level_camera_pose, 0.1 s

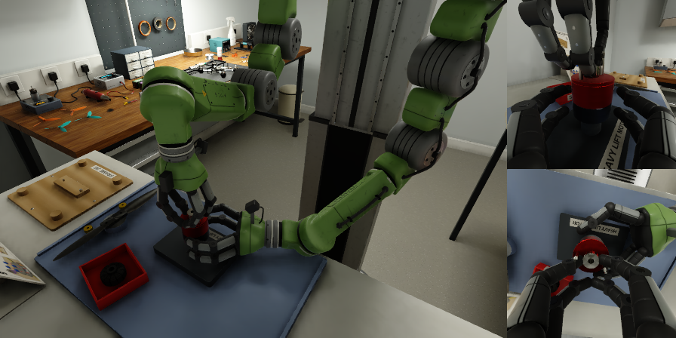R -133 417 446, 0 100 0, 94 0 -35, 18, tips 18 -18 146, 18 17 146, -18 5 142, -18 -6 142. L -124 474 463, -100 0 5, 5 0 100, 72, tips 19 44 146, 18 -44 146, -18 -43 147, -18 44 146. Base. Camera 549, 0 56 83, 100 0 0
R467604362500600500594500465018t500500500i500500500m500500500r500500500 L469619366400500505505500600072t500500500i500500500m500500500r500500500 B500500500

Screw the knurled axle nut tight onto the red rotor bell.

R465604363500600500564500423004t500514494i500481492m500492496r500508496 L469619366400500505505500600073i500499500
